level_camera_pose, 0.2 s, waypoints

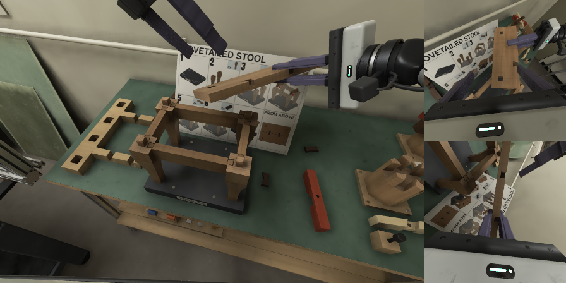R 155 250 395, -55 49 67, -22 -87 45, 18. L -23 199 404, 67 74 3, 52 -45 -73, 128. Base. Head 2 52. Camera 553, 0 79 62, 100 0 0
R539563349445549567478413545018 L494550351567574503552455427128 B500500500 E500500

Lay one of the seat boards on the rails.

R539565348444549567478413545000 L509553350569572491541451423128
